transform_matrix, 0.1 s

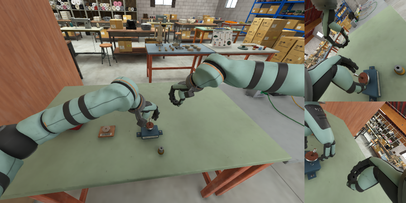R 555 -168 134, 0 0 -100, 91 42 0, 19, tips 13 24 104, 20 55 105, 5 55 105. L 501 -50 88, -1 0 -100, -64 77 0, 41, tips 13 -13 104, 20 -66 105, 6 -66 105. Base. Camera 198 -12 443, 76 -11 -64, -13 -99 3
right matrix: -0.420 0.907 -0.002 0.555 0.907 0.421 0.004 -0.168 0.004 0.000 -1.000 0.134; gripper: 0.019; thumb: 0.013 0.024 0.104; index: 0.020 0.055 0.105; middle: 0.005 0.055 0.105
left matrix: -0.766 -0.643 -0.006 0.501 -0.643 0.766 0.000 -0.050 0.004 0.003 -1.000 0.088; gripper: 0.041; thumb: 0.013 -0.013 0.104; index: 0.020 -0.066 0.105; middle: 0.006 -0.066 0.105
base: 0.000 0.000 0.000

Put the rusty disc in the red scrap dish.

right matrix: -0.421 0.907 -0.002 0.554 0.907 0.421 0.004 -0.168 0.004 0.000 -1.000 0.134; gripper: 0.004; thumb: 0.014 0.035 0.101; index: 0.019 0.050 0.104; middle: 0.005 0.050 0.103
left matrix: -0.766 -0.643 -0.001 0.500 -0.643 0.766 0.000 -0.051 0.000 0.001 -1.000 0.071; middle: 0.005 -0.066 0.105
